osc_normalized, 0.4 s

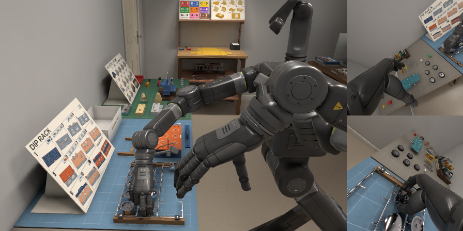R 475 173 33, 0 1 -100, 0 100 1, 46, tips 15 17 124, 24 78 125, 6 77 125, -10 40 67, -21 39 59. L 305 473 370, 0 0 -100, -100 0 0, 96, tips 15 12 123, 21 -106 124, 4 -106 125, -13 -107 122, -28 -104 102. Base. Camera 365 869 687, 3 -91 -42, -100 -3 0

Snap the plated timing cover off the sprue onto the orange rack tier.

[0.001, 0.000, -0.002, 0.000, 0.000, 0.000, 0.20, 0.001, -0.009, 0.001, 0.000, -0.017, 0.000, 0.000, -0.038, 0.000, 0.000, 0.000, 0.000, 0.000, 0.000, 0.000, 0.003, 0.000, -0.001, 0.000, 0.000, 0.000, -1.00, 0.000, 0.000, 0.000, 0.000, 0.000, 0.000, 0.000, 0.000, 0.000, 0.000, 0.000, 0.000, 0.000, 0.000, 0.000, 0.000, 0.000, 0.000]
